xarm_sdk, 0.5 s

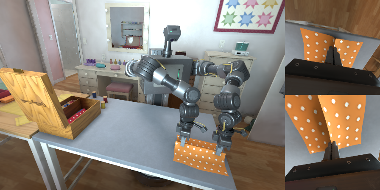R 547 -33 34, 0 1 -100, 88 -48 0, 2. L 629 122 34, 0 0 -100, 88 -47 0, 2. Base. Camera 1082 -367 590, -89 17 -42, 17 98 3
right.set_servo_cartesian([546.8, -32.9, 34.1, 180.0, -0.4, 61.5])
right.set_gripper_position(15)
left.set_servo_cartesian([628.9, 122.5, 33.5, -179.8, 0.0, 61.7])
left.set_gripper_position(15)
base.move(0.0, 0.0, 0.0)

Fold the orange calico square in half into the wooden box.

right.set_servo_cartesian([546.0, -31.9, 105.0, 180.0, -0.3, 61.5])
right.set_gripper_position(0)
left.set_servo_cartesian([627.8, 122.3, 104.4, -179.8, 0.0, 61.6])
left.set_gripper_position(0)
